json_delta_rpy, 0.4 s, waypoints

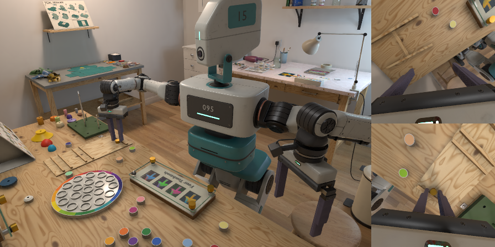R 245 -455 30, -1 0 -100, 36 -93 0, 31. L 346 394 126, -1 -1 -100, -58 -82 2, 128. Base. Camera 907 479 617, -71 -55 -43, -60 80 -3

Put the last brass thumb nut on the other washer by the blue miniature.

{"right": {"position": {"x": 0.1, "y": -0.1, "z": -2.6}, "rotation": {"roll": -0.1, "pitch": -0.3, "yaw": 0.0}}, "left": {"position": {"x": 0.2, "y": 0.1, "z": 0.2}}}
